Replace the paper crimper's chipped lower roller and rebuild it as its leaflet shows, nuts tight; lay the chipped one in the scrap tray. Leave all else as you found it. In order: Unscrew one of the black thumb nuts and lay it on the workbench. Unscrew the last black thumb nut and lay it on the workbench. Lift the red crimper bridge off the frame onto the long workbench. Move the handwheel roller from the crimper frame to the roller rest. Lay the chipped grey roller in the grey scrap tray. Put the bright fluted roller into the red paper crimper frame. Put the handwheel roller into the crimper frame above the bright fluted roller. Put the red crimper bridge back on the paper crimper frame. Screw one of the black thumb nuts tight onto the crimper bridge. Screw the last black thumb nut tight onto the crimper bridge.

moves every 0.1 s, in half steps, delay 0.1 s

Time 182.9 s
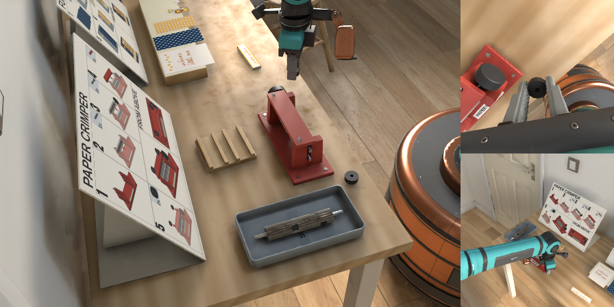C545 R526668477500600500529500596025

R454436422
R449466409
R449496409
R455514420
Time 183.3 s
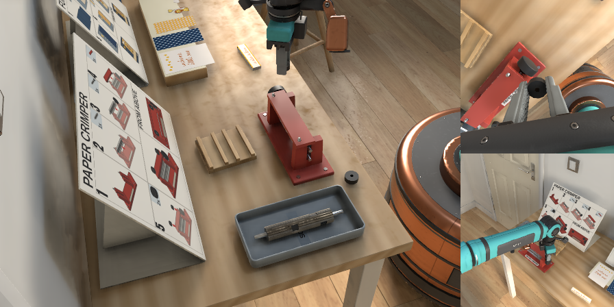C545 R518657465500600500529500596025

R470526446
R485532470
R497524490
R501514497
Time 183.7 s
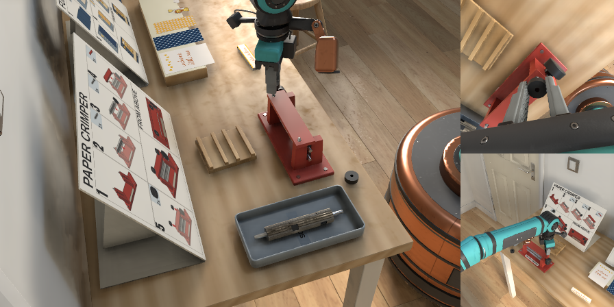C545 R513662456500600500529500596025

hold
hold
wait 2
R501500502
R501504502
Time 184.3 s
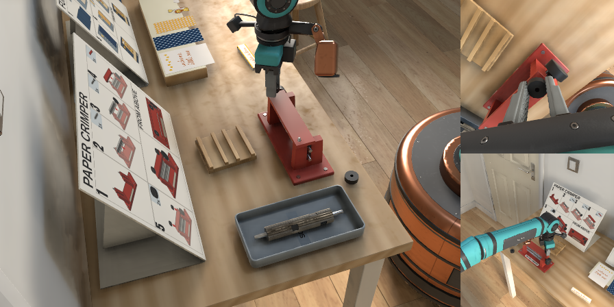C545 R513663456500600500529500596025

R501510502
R502512499
R502508499
R502502499500506500500
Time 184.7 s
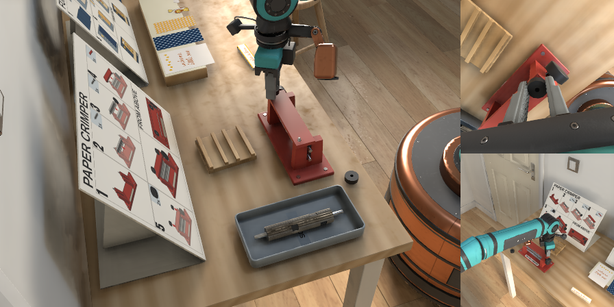C545 R513665456500600500529500596025

R502498499500544500500
R502498499500588500500
R502498499498622501500
R502498499498634501500
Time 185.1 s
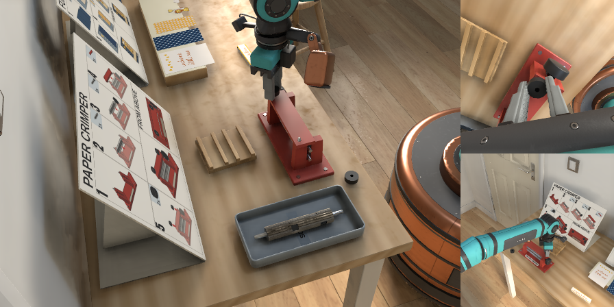C545 R513665456500600500556500583025

R502498499498636501500
R502498499500638500500
R502498499500638500500
R502498499500638500500
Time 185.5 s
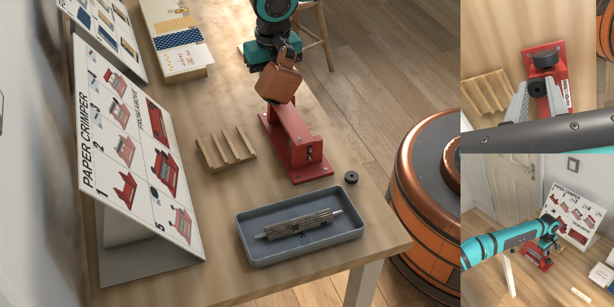C545 R513665456500600500599500517025

R502498499500638500500
R502498499501638502500
R500498500501638502500
R500498500501636502500
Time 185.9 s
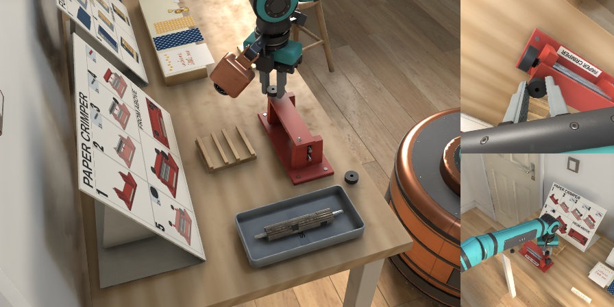C545 R513665456500600500580500440025

R500498500501636502500
R500498500501638502500
R500498500501638502500
R500498500501638502500
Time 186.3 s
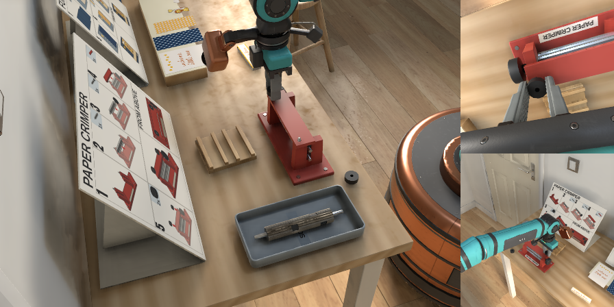C545 R513665456501600500512500401025

R500498500501636502500
R500498500501638502500
R500498500500638500500
R500498500500638500500
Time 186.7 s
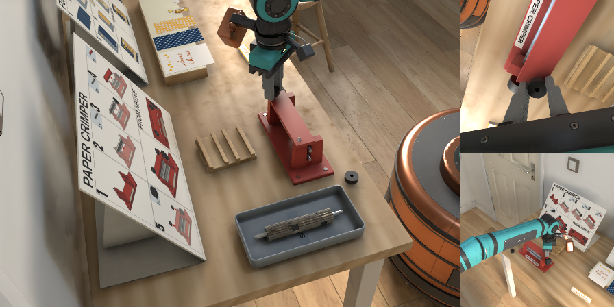C545 R513665456500600500436500423025

R501498502500636500500
R503498501502636499500
R503498501502638499500
R503498501500638500500
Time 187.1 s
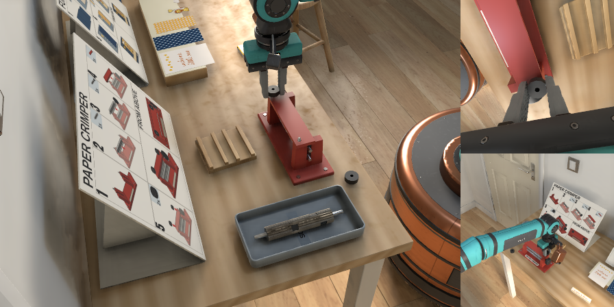C545 R513665456500600500400500492025

R503498501500638500500
R503498501500636500500
R503498501500610500500
R503498501500566500500
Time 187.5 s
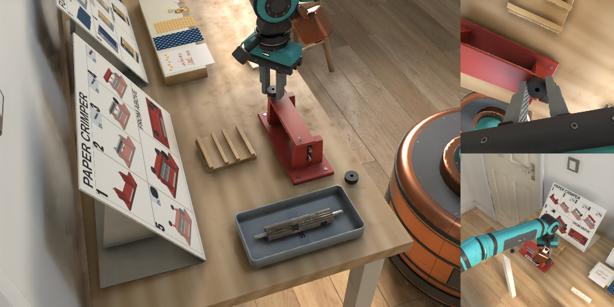C545 R513666456500600500426500567025

hold
hold
hold
R503498501500500500514
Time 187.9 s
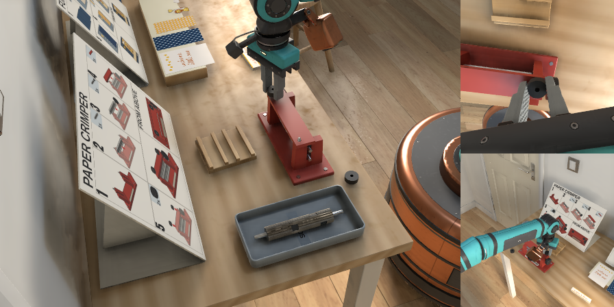C545 R513666456500600500440500580025

R503498501500500500512
hold
hold
R502498499500498500500
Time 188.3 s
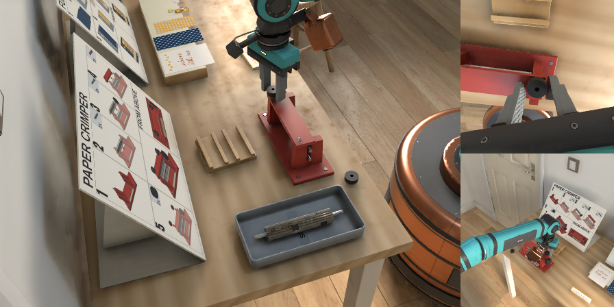C545 R513666456500600500440500580037

R502498499500470500500
R502496499500428500500
R502496499500388500500
R503496501500368500500
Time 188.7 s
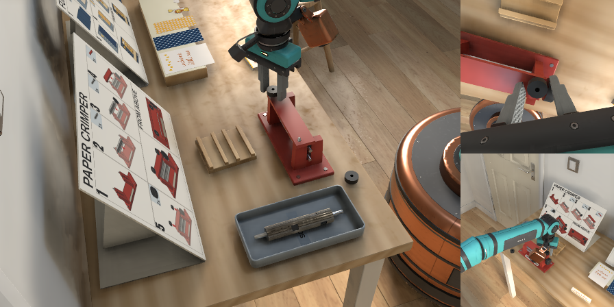C545 R513666456500600500423500564037

R503498501500364500500
R503498501500362500500
R502498499501362502500
R502498499501362502500
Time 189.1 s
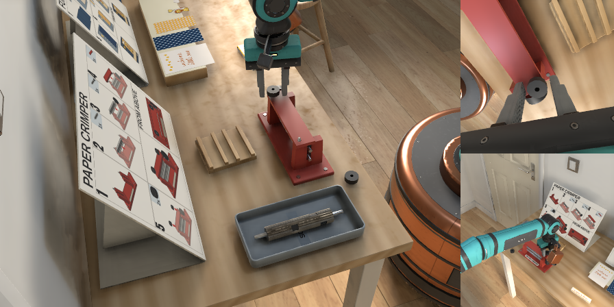C545 R513666456501600499401501490037

R502496499501364502500
R503496501501364502500
R503496501500364500500
R503498501500362500500
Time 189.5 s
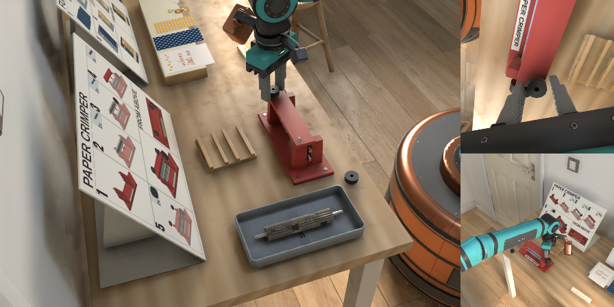C545 R513665456500600500439501421037

R502498499500362500500
R502498499498362501500
R503496501498362501500
R503496501498364501500
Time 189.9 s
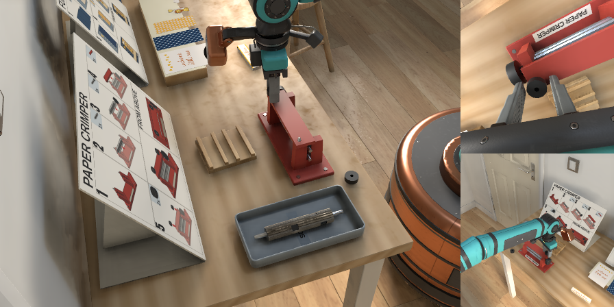C545 R513666456500600500515500401037

R503498501500364500500
R502498499500364500500
R502498499500362500500
R502496499500362500500
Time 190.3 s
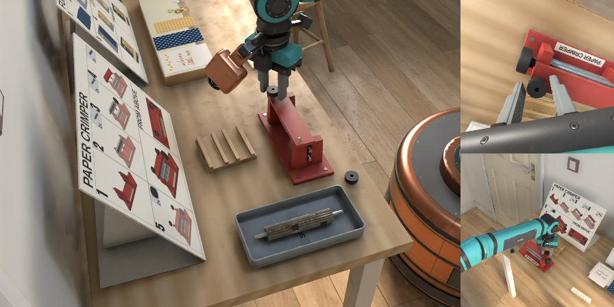C545 R513666456500600501582500442037

R503496501500362500500
R503498501500362500500
R500498500499364498500
R500498500499364498500
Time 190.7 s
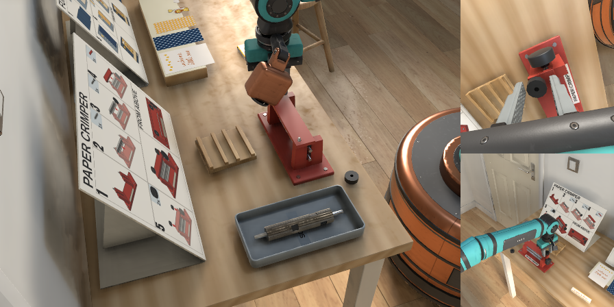C545 R513665456499600500598501520037

R500498500500364500500
R503498501500362500500
R504496500500376500500
R502496499500416500500
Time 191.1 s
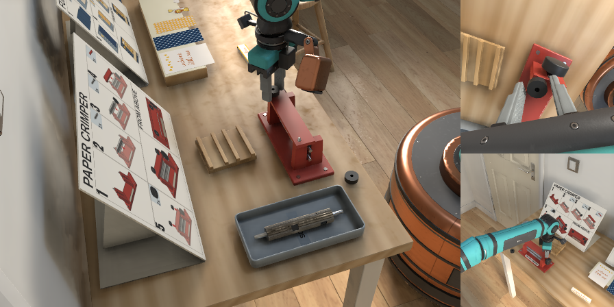C545 R513665456499600500554501584037

R502498499500460500479
hold
R503498501502498499500
hold
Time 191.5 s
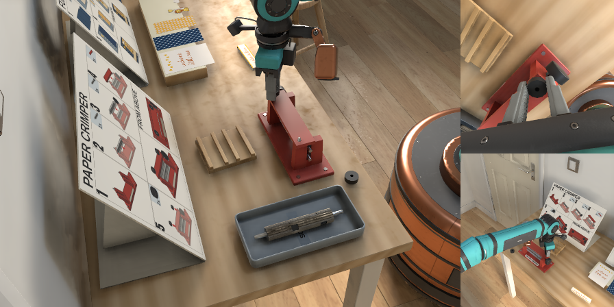C545 R513665456500600499529501596026

R502498499500514500500
R502498499500554500500
R502498499500596500500
R502498499500626500500
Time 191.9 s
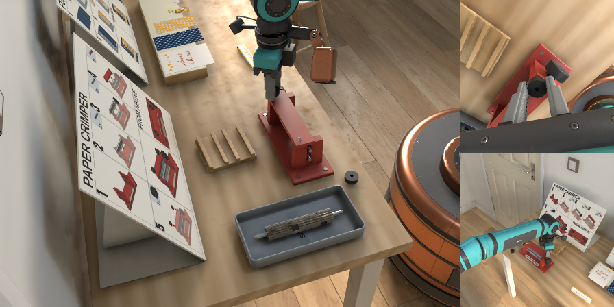C545 R513665456500600500544500590026

R502498499500636500500
R502498499500638500500
R502498499500638500500
R502498499500636500500
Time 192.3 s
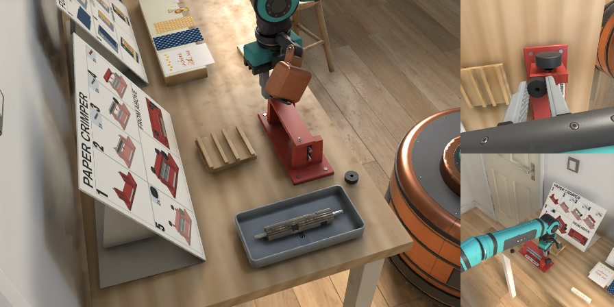C545 R513665456500600500595500532026

R502498499500636500500
R502498499500636500500
R502498499500638500500
R502498499500638500500
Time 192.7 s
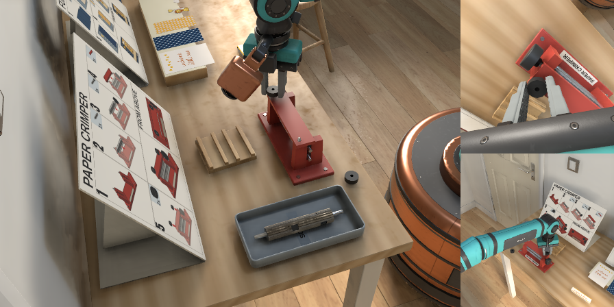C545 R513665456500600500589500454026

R502498499500638500500
R502498499501638502500
R502498499501638502500
R502498499501638502500
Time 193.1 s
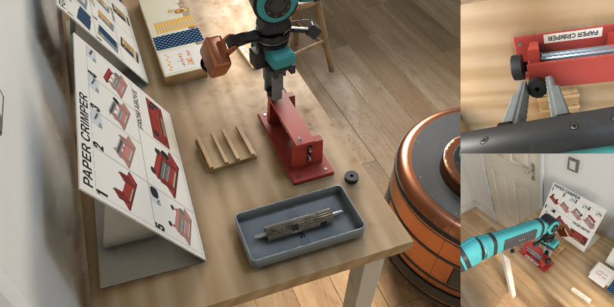C545 R513665456500600500528500404026

R502498499500638500500
R502498499500636500500
R502498499501636502500
R502498499501636502500
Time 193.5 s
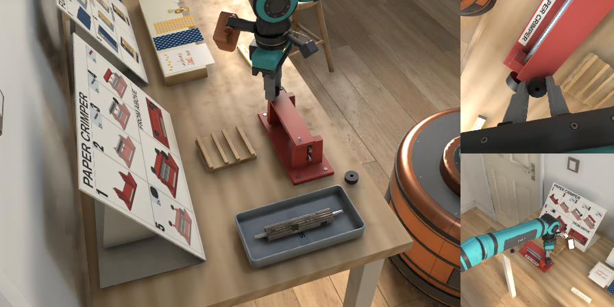C545 R513665456501600500450500414026

R502498499500638500500
R502498499500638500500
R502498499500638500500
R502498499500638500500
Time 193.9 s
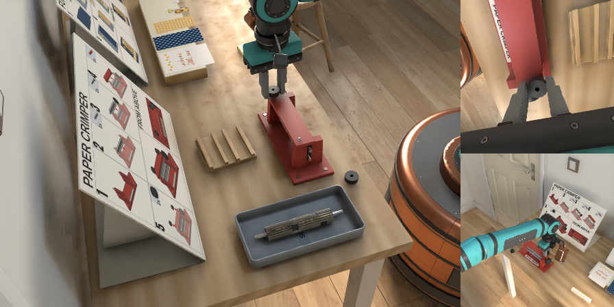C545 R513665456500600500403501477026

R502498499500638500500
R502498499500638500500
R502498499500634500500
R502498499500600500500
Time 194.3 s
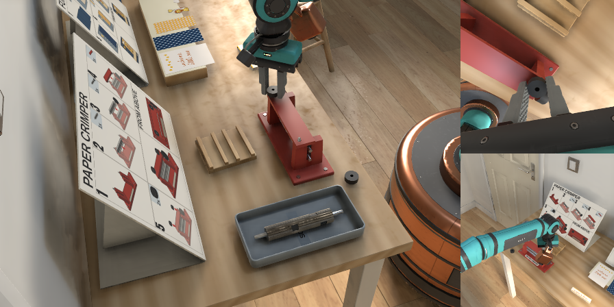C545 R513666456501600500416501555026

R502498499500556500500
hold
hold
hold
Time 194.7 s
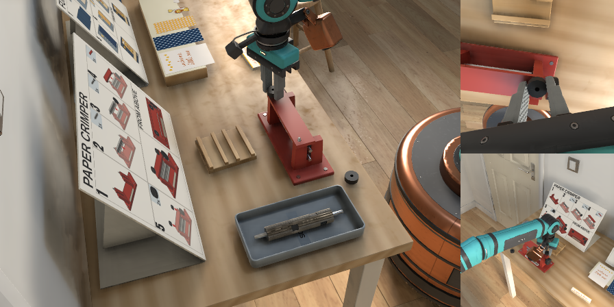C545 R513666456501600500440501580026

R502498499501500502515
R502498499501500502511
R503498501501496502500
R503496501500464500500
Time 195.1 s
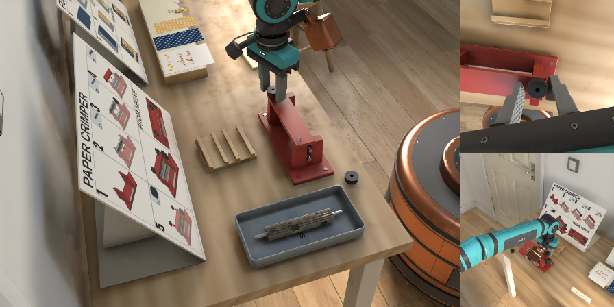C545 R513666456500600500440500580037

R503496501500420500500
R502496499500382500500
R503498501500366500500
R503498501500362500500
